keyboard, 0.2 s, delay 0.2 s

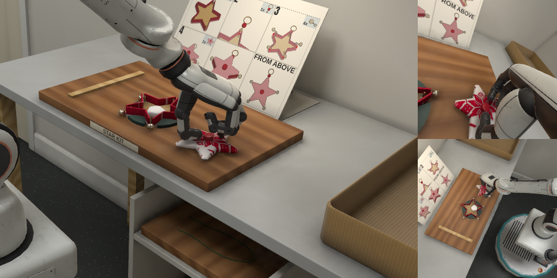R 52 613 1135, 5 100 2, 97 -5 22, 16, tips 24 40 154, 24 94 156, 9 61 105, -14 57 94, -30 56 85. Camera 656, 4 47 88, 100 -8 0

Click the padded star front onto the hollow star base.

> f1 s1 x2 thumb 0 2 0 index 0 -2 0
